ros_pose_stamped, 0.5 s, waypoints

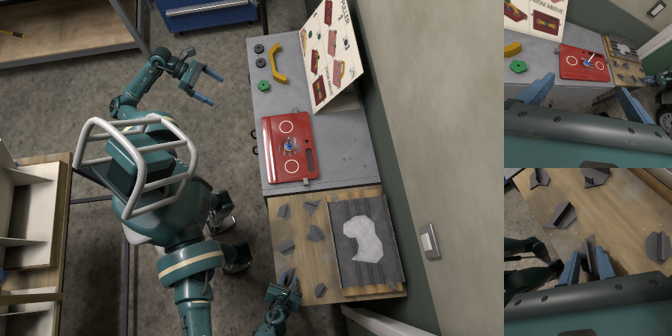R 284 -339 22, 42 50 -76, 76 -65 -1, 28. L 294 331 249, 62 -59 -52, -53 -80 28, 110. Base. Camera 285 -350 1269, 2 33 -94, 93 -36 -11
right_pose: {position: {x: 0.2844, y: -0.3389, z: 0.0215}, orientation: {x: -0.853, y: -0.390, z: -0.314, w: 0.148}}
right_gripper: {position: 0.0277}
left_pose: {position: {x: 0.2937, y: 0.3307, z: 0.2492}, orientation: {x: 0.851, y: -0.185, z: 0.421, w: 0.254}}
left_gripper: {position: 0.1100}
base: {forward: 0.0000, left: 0.0000, turn_left: 0.000}

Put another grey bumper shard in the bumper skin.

right_pose: {position: {x: 0.2847, y: -0.3386, z: 0.0217}, orientation: {x: -0.853, y: -0.390, z: -0.314, w: 0.148}}
right_gripper: {position: 0.0000}
base: {forward: 0.0000, left: -0.0002, turn_left: 0.000}
